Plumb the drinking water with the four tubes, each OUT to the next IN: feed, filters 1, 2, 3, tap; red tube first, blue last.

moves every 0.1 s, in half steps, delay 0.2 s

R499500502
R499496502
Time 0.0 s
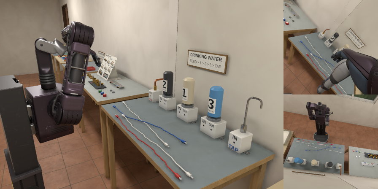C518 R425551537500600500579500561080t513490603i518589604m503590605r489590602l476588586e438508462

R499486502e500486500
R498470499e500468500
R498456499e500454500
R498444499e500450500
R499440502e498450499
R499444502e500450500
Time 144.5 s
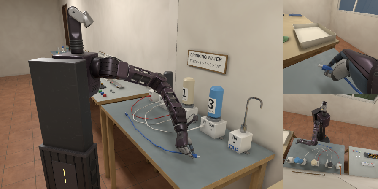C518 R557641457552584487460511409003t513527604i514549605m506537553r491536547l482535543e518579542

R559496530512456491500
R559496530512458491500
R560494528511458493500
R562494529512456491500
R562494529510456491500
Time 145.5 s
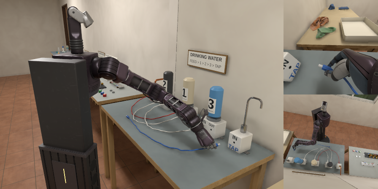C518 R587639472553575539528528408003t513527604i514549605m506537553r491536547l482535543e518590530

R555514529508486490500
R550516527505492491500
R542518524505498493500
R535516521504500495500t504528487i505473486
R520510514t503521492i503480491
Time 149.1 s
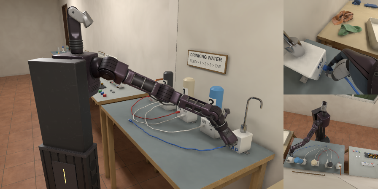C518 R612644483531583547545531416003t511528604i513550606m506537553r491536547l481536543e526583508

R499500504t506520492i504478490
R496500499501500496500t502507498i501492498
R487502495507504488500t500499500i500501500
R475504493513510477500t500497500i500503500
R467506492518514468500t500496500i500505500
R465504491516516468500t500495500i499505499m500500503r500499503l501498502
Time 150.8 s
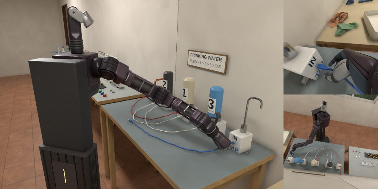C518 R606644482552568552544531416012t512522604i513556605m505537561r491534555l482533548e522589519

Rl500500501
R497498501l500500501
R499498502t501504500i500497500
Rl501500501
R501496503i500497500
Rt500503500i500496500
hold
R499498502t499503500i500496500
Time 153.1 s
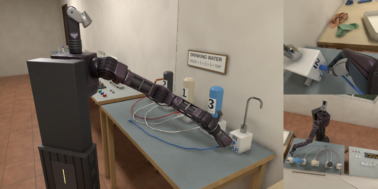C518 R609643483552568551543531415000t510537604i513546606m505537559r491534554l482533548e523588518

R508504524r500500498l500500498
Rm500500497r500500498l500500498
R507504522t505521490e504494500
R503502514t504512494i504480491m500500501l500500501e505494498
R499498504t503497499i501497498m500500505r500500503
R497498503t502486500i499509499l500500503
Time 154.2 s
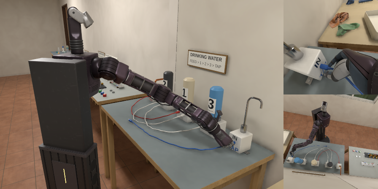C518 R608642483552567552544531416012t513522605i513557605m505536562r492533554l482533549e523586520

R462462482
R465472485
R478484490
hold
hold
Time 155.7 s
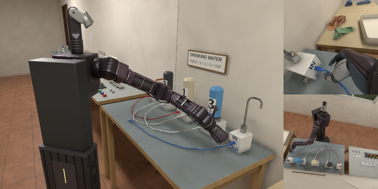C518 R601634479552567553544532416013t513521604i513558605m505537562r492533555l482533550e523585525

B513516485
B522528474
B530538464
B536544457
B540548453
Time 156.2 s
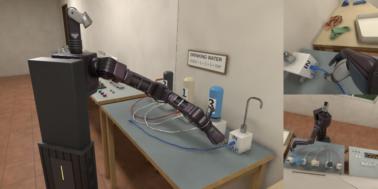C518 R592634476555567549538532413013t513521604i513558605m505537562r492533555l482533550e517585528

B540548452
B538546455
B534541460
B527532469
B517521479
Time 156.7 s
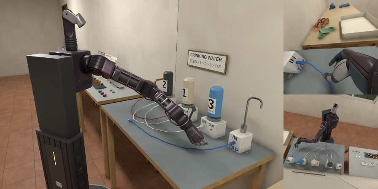C518 R570634475563567539524531408013t513521604i513558605m505537562r492533555l482533550e504585537

B507510490
hold
hold
hold
hold
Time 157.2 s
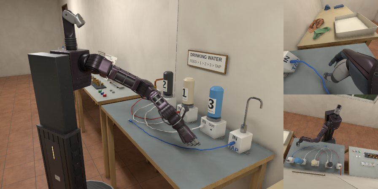C518 R565634474564567537520532407013t513521604i513558605m505537562r492533555l482533550e501585539

hold
hold
hold
hold
hold
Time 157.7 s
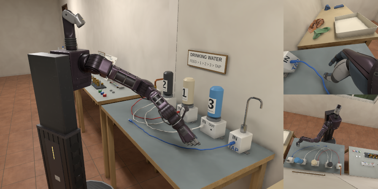C518 R564634474564567537520531407013t513521604i513558605m505537562r492533555l482533550e501585539

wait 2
R496492496496500500500
R495480484488498499500e492514495
R494464471476496496500e486526495
R495446465466492495500e479538492
R497428466456488492500e471546489
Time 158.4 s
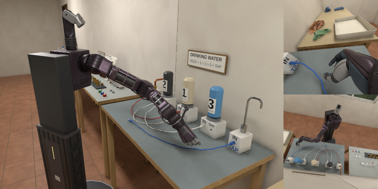C518 R564631471564569533522525406013t513521604i513558605m505537562r492533555l482533550e500588539

R502410476449480490500e461556485
R510396499441472487500e452564480
R519392534437462487500e442570475
R526400576437450489500e431574466
R526422623437436491500e419574457
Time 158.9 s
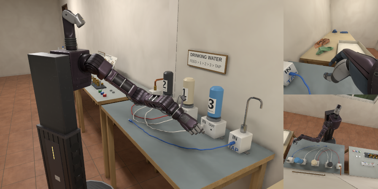C518 R566608469566574512541478412013t513521604i513558605m505537562r492533555l482533550e491601536

R516454668440424495500e406572448
R493496706448414500500e395566439
R461544727459408509500e387556430
R420586738468402519500e380544424
R376618728478402528500e378530421
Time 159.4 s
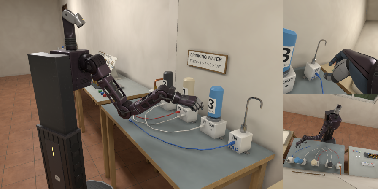C518 R567603506559579517578450461013t513521604i513558605m505537562r492533555l482533550e469617525

R334634709487406537500e378516419
R300634680496412544500e382502422
R281620646504420547500e390490426
R275602615510430549500e399480433
R286576586512442547500e413476440
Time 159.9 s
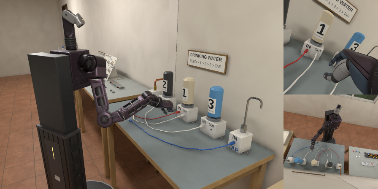C518 R528632552514592536592474530013t513521604i513558605m505537562r492533555l482533550e441620508

R310552562512454543500e428472452
R342530543511464537500e443474461
R383516530510474529500e460478473
R424508518506484519500e475486482
R463504509505492510500
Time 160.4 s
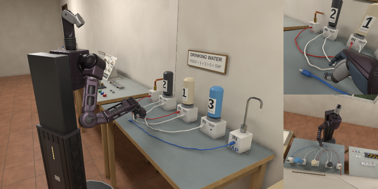C518 R483644567470586541580499560013t513521604i513558605m505537562r492533555l482533550e424615498

hold
hold
hold
hold
hold
R502500504
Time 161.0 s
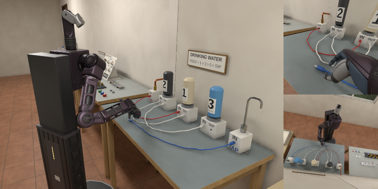C518 R480644567467584542578500562013t513521604i513558605m505537562r492533555l482533550e422614496

hold
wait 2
R494512520498502498500e502502504
R489526535498506498500e501504508
R486536543498508500500e501506508
R489538537e504504504
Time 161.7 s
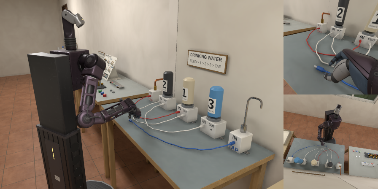C518 R480645569468585542579500562013t513521604i513558605m505537562r492533555l482533550e423615497

R492536523500504500500e508500499
R497532512e509496493
R498522504e505496492
hold
hold
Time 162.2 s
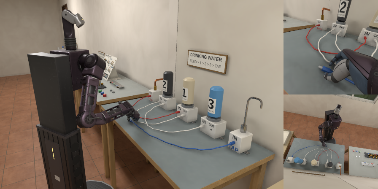C518 R478654575469585543581500558013t513521604i513558605m505537562r492533555l482533550e424615497

hold
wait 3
R500502502t500504500i500497500e506498495
R500504502e511496491
Rt500504500i500497500e509496491
Rt500504500i500497500
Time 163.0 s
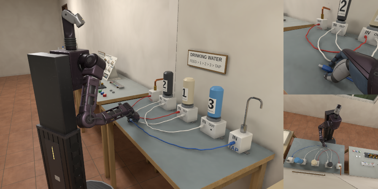C518 R478654575469585543581500558011t513523604i513556605m505537562r492533555l482533550e425614496

Rt499504500i500497500
Rt499504500i500497500
Rt499504500i500496500
Rt499500500i500498500
Rt499511497i501491497m500500499r500500499
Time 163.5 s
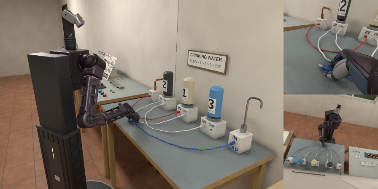C518 R478654575469585543581500558006t514526605i513553605m505537562r492533555l482533550e425614496

R500500504t501521492i503481492m500500497r500500498l501500498
R500480504t502529486i505474487r500500497e509494489
R500454502m500500497e513490483
R506432499500504500500t501521492i503481492m500500497r500500498l501500498e516488481
R517426489500508500500t500512496i502488496r500500498e513490487
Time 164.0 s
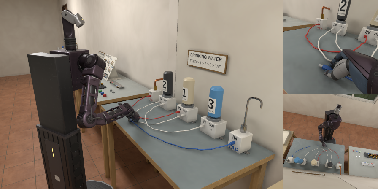C518 R478652575469585543581500558002t514529604i513551605m506537560r492533553l482533548e426613494

R542444473502520498500m500500497r500500498l500500498e507494491
R568468456504532498500r500500498l500500498
R583488445504540498500t501514495i502486495m500500498r500500498
R587496441504544498500t501517494i503483494m500500498r500501498l500501498
R585498441504546498500t502520492i504481492m500500498e508496497
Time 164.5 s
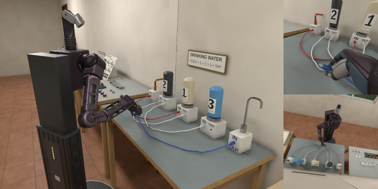C518 R488640569476584548589499546003t513528604i513551605m506537556r492533550l482533545e428612492

R585500443504546498500t502522490i504478490r500501499e512498499
R583498443504546498500t503525489i502475488m500501499r500501499l500501499
R583498447504544498500t505522491i497479490m500501499
R581498449504544498500t508524489i501476488
R579498448502544498500t508527487i505474487r499501499
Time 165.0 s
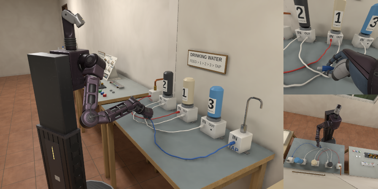C518 R509639555496582557599497511002t510529604i515551605m506538553r492535548l482535543e430613494

R579498448502546498500
R579498448502546498500
R578498450504546498500t502527487
R579498448504546498500
R581498449504546498500
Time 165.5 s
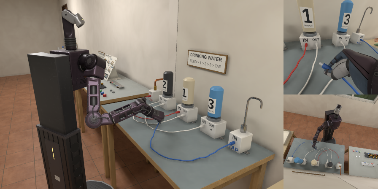C518 R530639541519580557596497472003t517529604i513551605m506538553r491535547l482535543e435619503

R581498449502544498500
R581498449502544498500
R583496449502544498500t499526487i505474486r500501500
R583496449502546498500
R587496447504546498500
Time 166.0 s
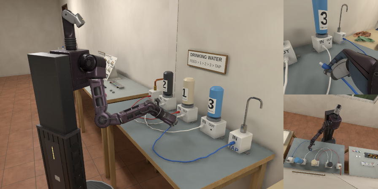C518 R548638529537578550582498443003t517529604i513551605m506538553r491536547l482535543e448622515

R587498447504546498500
R589498449502544498500
R583502463502536496500
R576508478502526494500
R567512496503518492500
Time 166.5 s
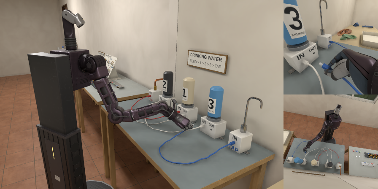C518 R569638516554576537557500417003t516529604i514551605m506538553r491536547l482535543e467618526

R558516507503512492500
R547518516503506492500
R539516517502502494500
R523510512
Rt499519492i503480491
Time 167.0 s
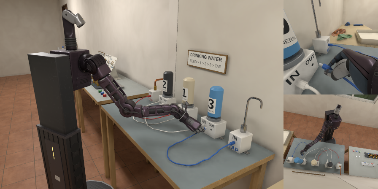C518 R583642516562572532547500412003t515529604i514551605m506538553r491536547l482535543e478612532

R500498502500500498500t498511497i501488496r500500499
Rt499512496
hold
hold
hold
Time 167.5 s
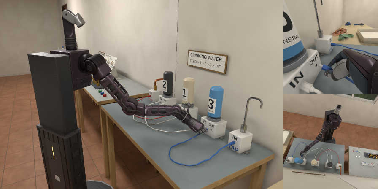C518 R586643517563571533547500412004t513528604i513551605m506538553r491536547l482535543e480611533

hold
hold
R496498498
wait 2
Rt502513496
hold
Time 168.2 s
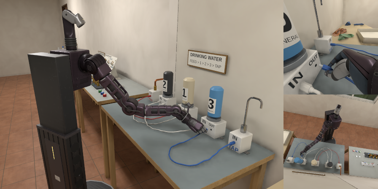C518 R586643517563571533547500412004t513528604i513551605m506538553r491536547l482535543e479611532

hold
R509502509
R519508514
R521510512
R514510503
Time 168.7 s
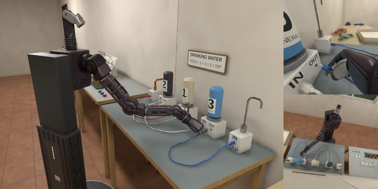C518 R587644518563571533547500412004t513528604i513551605m506538553r491536547l482535543e481609533

R506506499
R504506496
R504506498
R504506498
R504502500
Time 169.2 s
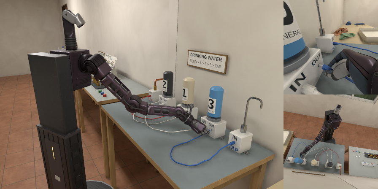C518 R590646518563571533547500412004t513528604i513551605m506538553r491536547l482535543e485607533

R502498502
hold
hold
hold
R500492504493502513500
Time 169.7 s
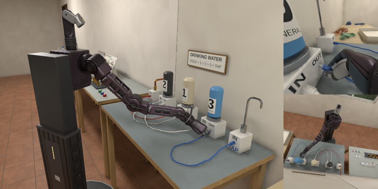C518 R591646518563571533547500412004t513528604i513551605m506538553r491536547l482535543e486606533

R499484506486504527500
R501480508481506537500
R503480508481506535500t504516494i503485494
R505486508488504525500t504519493i503482493
R507492509493502511500t505521492i504480491
